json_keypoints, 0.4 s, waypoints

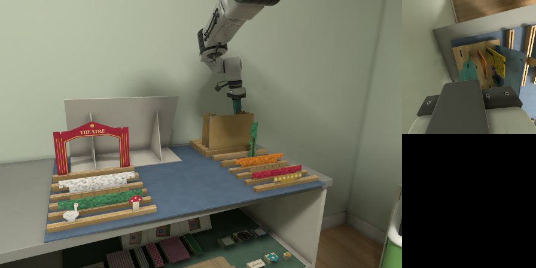R 690 -550 172, -8 -15 -99, -89 45 0, 2. Base. Camera -15 637 427, 59 -76 -26, -78 -62 3
{"arm": {"points": [699.4, -531.6, 290.3, 699.6, -554.5, 172.0, 680.3, -544.6, 172.0]}, "base": [0.0, 0.0, 0.000]}

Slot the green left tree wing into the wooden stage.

{"arm": {"points": [699.2, -531.5, 289.9, 704.1, -556.7, 171.6, 675.9, -542.3, 171.6]}, "base": [-0.1, 0.1, 0.000]}
